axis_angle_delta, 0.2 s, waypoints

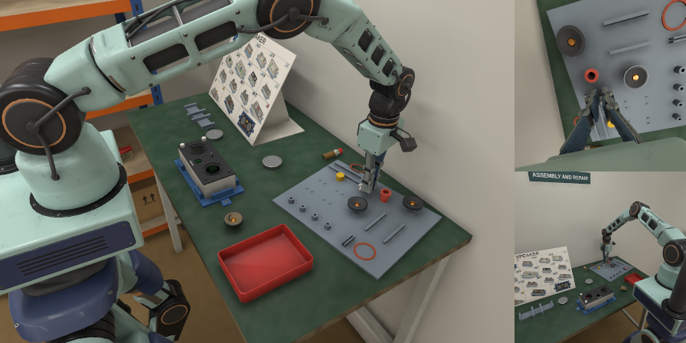R 652 -15 40, 0 0 -100, -95 -30 0, 8. Base. Camera 119 -537 635, 31 72 -62, 91 -42 -3

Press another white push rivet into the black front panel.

position: 0.0 0.0 0.8; rotation: 0.15 -0.22 -0.96 0.1; gripper: 0.9
base: 0.0 0.0 0.0
